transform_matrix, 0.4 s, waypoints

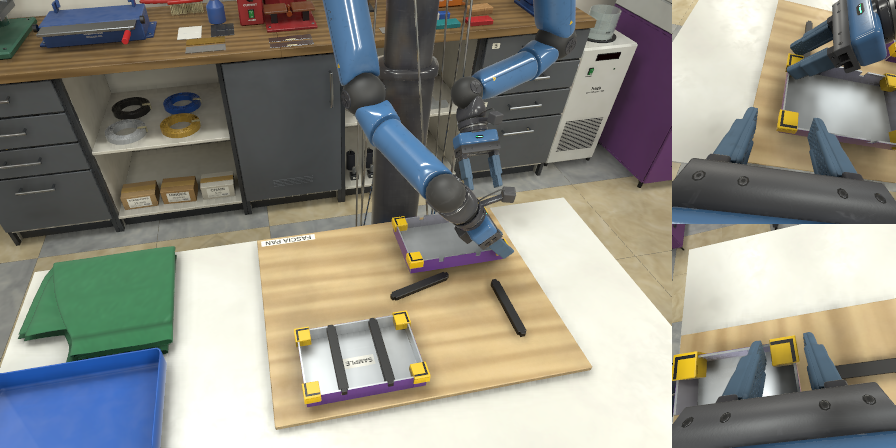R 468 132 78, -10 66 -74, 99 15 0, 45. L 320 124 128, 74 11 -67, 15 -99 0, 60. Base. Camera 1213 -245 840, -74 2 -68, 4 100 -2
right matrix: -0.114 0.988 -0.100 0.468 0.733 0.152 0.663 0.132 0.670 0.002 -0.742 0.078; gripper: 0.045
left matrix: 0.661 0.149 0.735 0.320 0.098 -0.989 0.112 0.124 0.744 -0.002 -0.669 0.128; gripper: 0.060
base: 0.000 0.000 0.000

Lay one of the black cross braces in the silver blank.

right matrix: -0.133 0.984 -0.115 0.478 0.738 0.176 0.652 0.104 0.662 0.001 -0.750 0.121
left matrix: 0.665 0.148 0.732 0.349 0.098 -0.989 0.111 0.123 0.741 -0.002 -0.672 0.123
